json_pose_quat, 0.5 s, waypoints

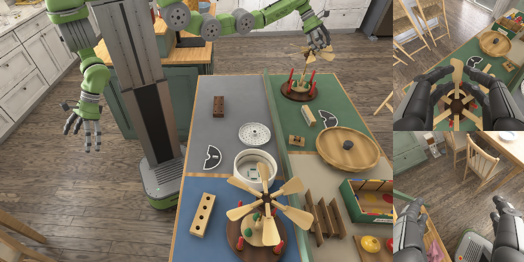R 391 -299 276, 31 -53 -79, -86 -50 0, 126, tips 18 -74 147, 18 74 147, -18 74 147, -18 -74 147. L 290 874 302, 67 21 -71, 31 -95 1, 15, tips 18 16 147, 18 -16 147, -18 -16 146, -18 16 147. Base. Camera 1062 -69 839, -67 21 -71, 37 93 -8
{"right": {"position": [0.391, -0.299, 0.276], "rotation": [0.163, 0.819, -0.472, 0.284], "gripper": 0.126, "thumb": [0.018, -0.074, 0.147], "index": [0.018, 0.074, 0.147], "middle": [-0.018, 0.074, 0.147], "ring": [-0.018, -0.074, 0.147]}, "left": {"position": [0.290, 0.874, 0.302], "rotation": [0.056, -0.912, -0.149, -0.377], "gripper": 0.015, "thumb": [0.018, 0.016, 0.147], "index": [0.018, -0.016, 0.147], "middle": [-0.018, -0.016, 0.146], "ring": [-0.018, 0.016, 0.147]}, "base": [0.000, 0.000, 0.000]}

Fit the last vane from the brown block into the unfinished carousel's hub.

{"right": {"position": [0.390, -0.299, 0.276], "rotation": [0.162, 0.819, -0.472, 0.284]}, "left": {"position": [0.273, 0.820, 0.373], "rotation": [0.054, -0.913, -0.146, -0.377], "gripper": 0.016, "middle": [-0.018, -0.016, 0.147]}}
